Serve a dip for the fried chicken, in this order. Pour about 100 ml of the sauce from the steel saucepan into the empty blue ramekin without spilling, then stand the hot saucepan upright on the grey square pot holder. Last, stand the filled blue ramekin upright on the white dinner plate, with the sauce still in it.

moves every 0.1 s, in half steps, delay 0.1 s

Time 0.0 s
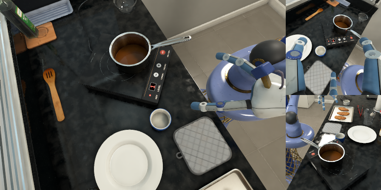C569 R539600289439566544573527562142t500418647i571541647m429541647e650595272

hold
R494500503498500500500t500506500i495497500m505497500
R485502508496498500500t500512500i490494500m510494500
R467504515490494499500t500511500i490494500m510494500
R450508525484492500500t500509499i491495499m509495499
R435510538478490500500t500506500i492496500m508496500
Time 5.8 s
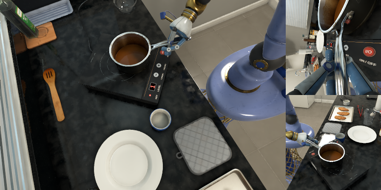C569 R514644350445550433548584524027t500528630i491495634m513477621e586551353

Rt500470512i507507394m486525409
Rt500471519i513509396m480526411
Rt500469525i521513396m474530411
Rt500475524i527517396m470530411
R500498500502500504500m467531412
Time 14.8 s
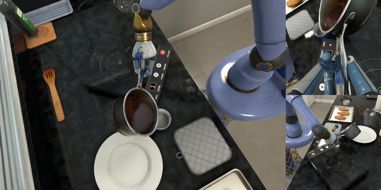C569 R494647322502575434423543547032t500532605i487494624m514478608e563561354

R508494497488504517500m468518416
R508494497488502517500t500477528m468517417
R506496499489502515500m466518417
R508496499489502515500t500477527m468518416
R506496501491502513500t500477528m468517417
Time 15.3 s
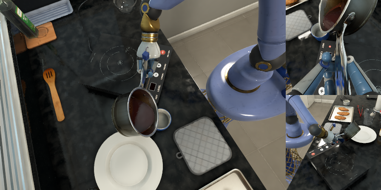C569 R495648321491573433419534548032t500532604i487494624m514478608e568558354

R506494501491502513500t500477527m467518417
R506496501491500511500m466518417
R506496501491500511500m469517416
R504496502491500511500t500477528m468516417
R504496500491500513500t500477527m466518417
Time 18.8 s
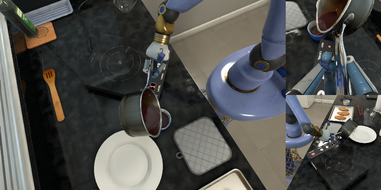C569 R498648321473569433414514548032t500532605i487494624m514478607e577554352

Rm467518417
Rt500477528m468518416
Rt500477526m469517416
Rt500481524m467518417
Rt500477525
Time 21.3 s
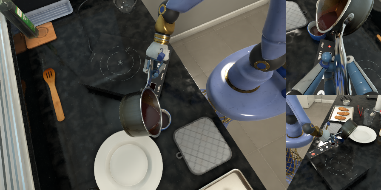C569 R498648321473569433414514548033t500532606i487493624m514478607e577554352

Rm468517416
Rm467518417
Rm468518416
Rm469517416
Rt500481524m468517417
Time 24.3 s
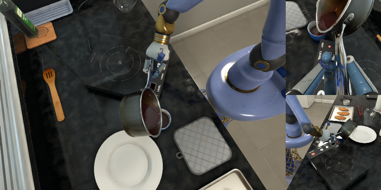C569 R498648321473569433414514548033t500533606i487493624m514478607e577554352

Rt500480523m467518417
Rm468518417
Rm469517417
Rm468516417
Rm466518417
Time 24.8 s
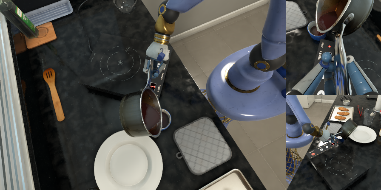C569 R498648321473569433414514548033t500533607i487493624m514478607e577554352

Rm468518417
Rt500477526m469516417
Rt500476528m466518417
Rm468518417
Rm468517417
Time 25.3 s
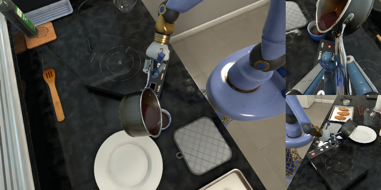C569 R498648321473569433414514548032t500532605i487493624m514478607e577554352

Rt500477526m466518417
Rt500477526m468518417
Rt500477527m469517417
Rt500477526m467518417
Rt500478525m468518417
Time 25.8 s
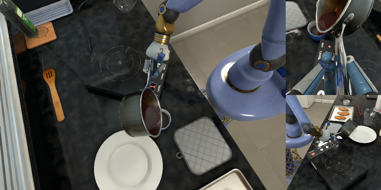C569 R498648321473569433414514548033t500533606i487493624m514478607e577554352

Rt500480523m469517417
Rt500479524m467518417
Rt500476526
Rm469517417
Rm468516417
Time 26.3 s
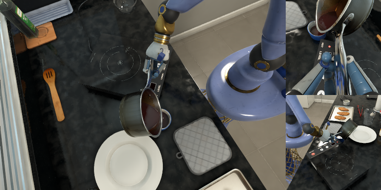C569 R498648321473569433414514548033t500533606i487493624m514478607e577554352

Rm466518417
Rm468518417
Rm468517417
Rt500481524m467518417
Rm468518417
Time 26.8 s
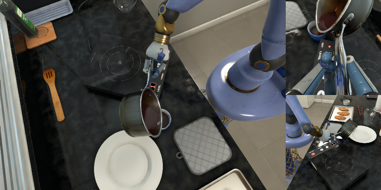C569 R498648321473569433414514548032t500532605i487493624m514478607e577554352

Rt500480525m469517417
Rm467518417
Rt500480525m466517418
Rm469517417
Rm468516417
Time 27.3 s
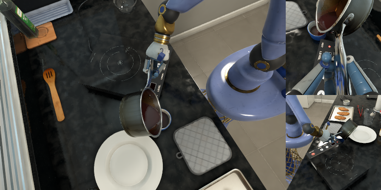C569 R498648321473569433414514548033t500533605i487493624m514478607e577554352

Rt500477526m466517417
Rt500480523m468518417
Rt500478526m469516417
Rt500480523m466518417
Rt500479524m468518417
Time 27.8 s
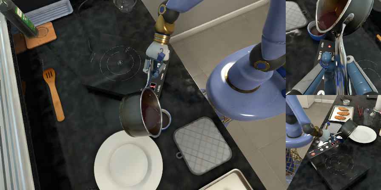C569 R498648321473569433414514548033t500533607i487493624m514478607e577554352

Rt500476525m468517417
Rm466518417
R502494502492498505500m468518417
Rm469517417
R502494500490500505500t500481524m467518417
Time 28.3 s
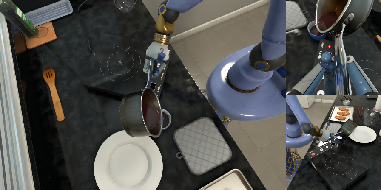C569 R498648321473569433413513548032t500532605i487493624m514478607e577554352

R502494500491500507500t500480525
R502494502491500509500m468518417
R502494502493500509500m468516417
R502494502493500509500m466518418
R502494502493500509500t500480525m468518417
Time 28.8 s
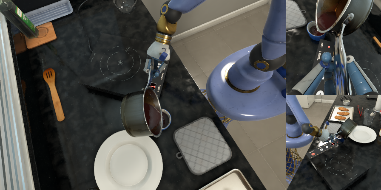C569 R498648321470567432413509548033t500532605i487493624m514478607e578554352

R502494502t500480524m468517417
R502494500490500505500t500477526m466518417
Rt500480524m468518417
Rt500477526m469517417
Rt500478526m467518417
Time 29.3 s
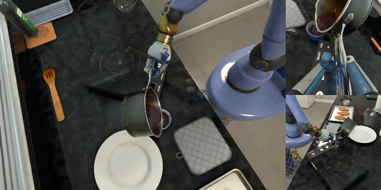C569 R498647321468566432412506548033t500533606i487493624m514478607e579553352

Rt500480523m466517418
Rm469517417
Rm468516417
Rm466518417
Rm468518417
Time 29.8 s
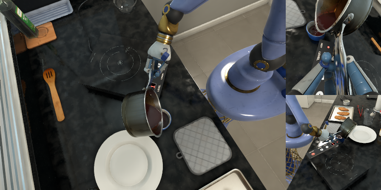C569 R498648321468566432412506548033t500533607i487493623m515478607e579553352

Rm468517417
Rt500478525m466518418
Rt500477527m468518417
Rm468517417
Rt500476528m467518418
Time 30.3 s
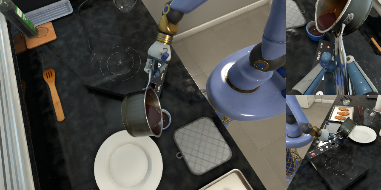C569 R498648321468566432412507548033t500532605i487493624m514478606e579553352

Rt500477526m468518417
Rm469517417
Rt500478525m468516417
Rt500480524m466517418
Rt500477527m468517417
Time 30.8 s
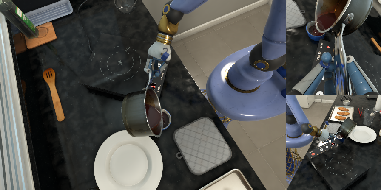C569 R498648321468566432412507548033t500533606i487493623m514478606e579553352

Rt500477525m468516417
Rm466518418
Rm468518417
Rm468517417
Rt500477525m466518418
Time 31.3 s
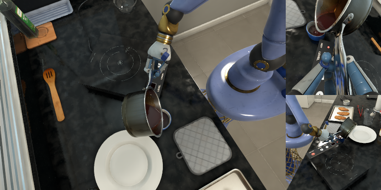C569 R498648321468566432412507548033t500533606i487493623m514478606e579553352

Rm468518417
Rm469517417
Rm468516417
Rt500481524m466518418
Rt500480525m468518417
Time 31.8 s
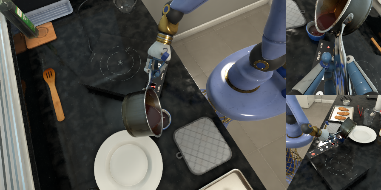C569 R498648321468566432412506548033t500532605i487493623m514478606e579553352

Rm468517417
Rm466518418
Rt500480525m468518417
Rt500480524m468517417
Rm467518418
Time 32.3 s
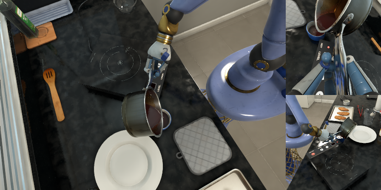C569 R498648321468566432412507548033t500533606i487493623m514478606e579553352

Rm466517418
Rt500477526m469517417
Rt500480523m468516417
Rt500476525m466518418
Rt500476525m468517417
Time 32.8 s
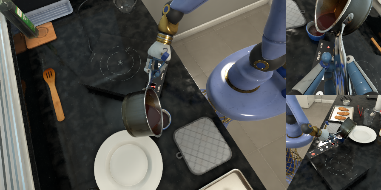C569 R498648321468566432412507548033t500533606i487493623m515478606e579553352

hold
Rm466518418
Rm468518417
Rm469517417
Rt500481524m467518418
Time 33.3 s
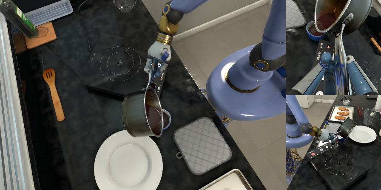C569 R498648321468566432412506548033t500532605i487493623m514478606e579553352

Rt500481525
Rm468518417
Rm468516417
Rm466518418
Rt500480525m468518417
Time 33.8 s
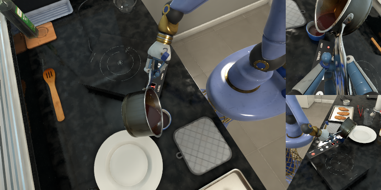C569 R498648321468566432412507548033t500533606i487493623m515478606e579553352

Rt500477527m468517417
Rt500477526m466518418
Rt500480523m468518417
Rm469517417
Rm468516417
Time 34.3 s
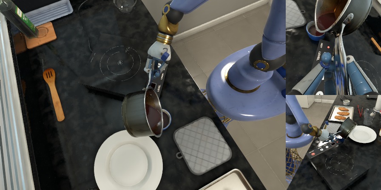C569 R498648321468566432412507548033t500533607i487493623m515478606e579553352

Rm466517418
Rm468517417
hold
Rm466518418
Rm468518417
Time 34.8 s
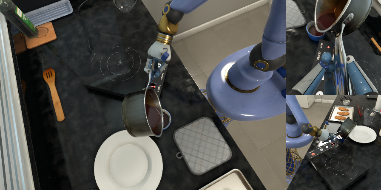C569 R498647321468566432412506548033t500533606i487493623m515478606e579553352

Rt500478525m468517417
Rt500476526m467518418
Rt500476527m466517418
Rm469517417
Rm468516417
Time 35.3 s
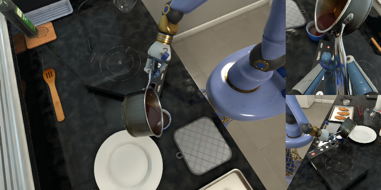C569 R498648321468566432412507548033t500533606i488493623m515478606e579553352

Rm466518418
Rm468517417
Rt500480524
Rt500480523m466518418
Rt500477525m468518417
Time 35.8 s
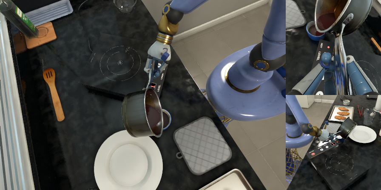C569 R498648321468566432412506548033t500533607i487493623m515478606e579553352

Rm468517417
Rm467518418
Rm466517418
Rm468517417
Rm468516417
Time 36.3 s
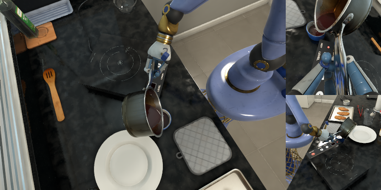C569 R498648321468566432412506548033t500533607i487493623m515478606e579553352

Rm466518418
Rm468518417
Rt500481524m468517417
Rt500480524m467518418
Rt500480525m468518417
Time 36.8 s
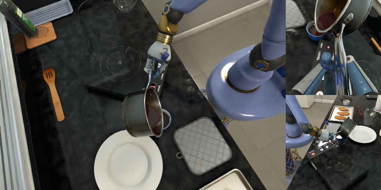C569 R498648321468566432412506548033t500533606i488493623m515478606e579553352

Rm469517417
Rt500480524m468516418
Rm466517418
Rm468517417
Rt500476526
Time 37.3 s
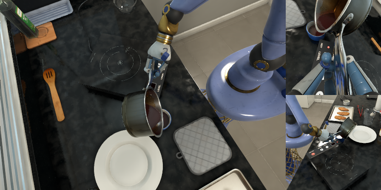C569 R498647321468566432412506548033t500533606i488493623m515478606e579553352

Rt500478525m466518418
Rt500475526m468518417
R500494502494500499500t500480523m468517417
R496494502493500495500m467518418
R494494501493500493500m466517418
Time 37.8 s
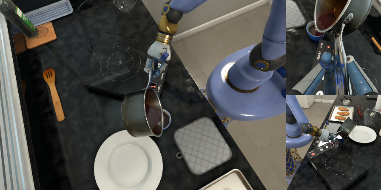C569 R498647321469567432413508548033t500533607i487493623m515478606e579553352

R492492501495502488500m469517417
R490490501494502484500m468516417
R486488501494502480500m466518418
R482488500496502478500m468517417
R482486500496502476500t500478525
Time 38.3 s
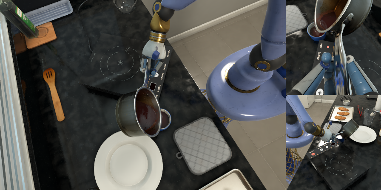C569 R495646321479571433416521550033t500533606i488493623m515478606e575555352

R480482500493500475500t500476526m466518418
R478480500493500473500t500476527m468518418
R476480500493500473500m468517418
R476480498493500471500t500476526m467518418
R476478500493502471500t500476526m466517418
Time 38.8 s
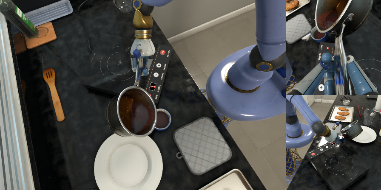C569 R490643321498575434425542550033t500533606i488493623m515478605e566559353

R476476500495502470500t500479524m468517418
R478476500493500471500t500476526m468516418
R478476498493500469500t500478525m466517418
R480474500493500469500t500480523m468517417
R486474499493500469500t500478524m468516418
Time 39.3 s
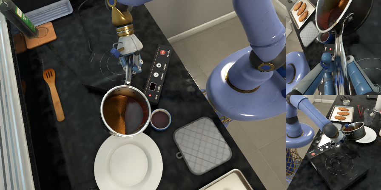C569 R485637321521573435442563552033t500533607i488493623m515478605e552569353

R496476496493500471500t500476525m466518418
R507480491493498475500m468517418
R525482488494496478500
R544484482492494481500t500476525m466518418
R562488478492492485500m466517418e524474504
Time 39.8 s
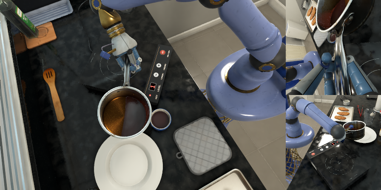C569 R487632319540566436459575552033t500533607i487493623m515478606e542578352

R576492474493490489500m469517417
R584494474493488491500t500480524m468516418
R587494469493488493500m466517418
R589494469495488492500t500480525m468517418
R592494471495488492500t500479526m468516418
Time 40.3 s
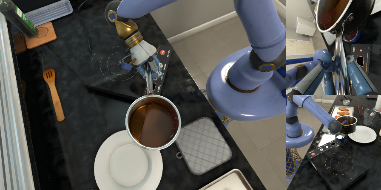C569 R509632311552561440464579549033t500533606i488493623m515478605e552568349

R590496471493490491500t500479525m466517418
R586498472493490491500t500480524m467517418
R576504474493490493500m468516418
R568512477493490495500t500476525m466517419
R557520482494492497500t500479523m468517418
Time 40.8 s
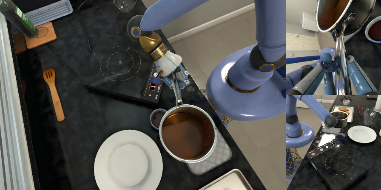C569 R531633303562557446467582547033t500533607i488493623m515478605e563559344

R547528485494494499500t500476525m468516418
R535536491492496499500t500475526m466517418
R529540491492496501500t500476525m468517418
R525540493m468516418
R523536494492498501500t500476525m466517418
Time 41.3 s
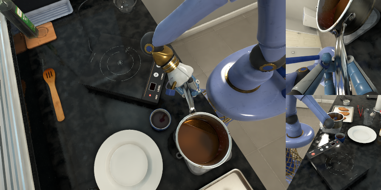C569 R542643299566556449466582546033t500533607i487493623m515478605e565558342

R518530496492498501500
R514522497t500476525m468516418
R510514497
R506506499492498501500t500480524m466517419
Rt500480525m468517418
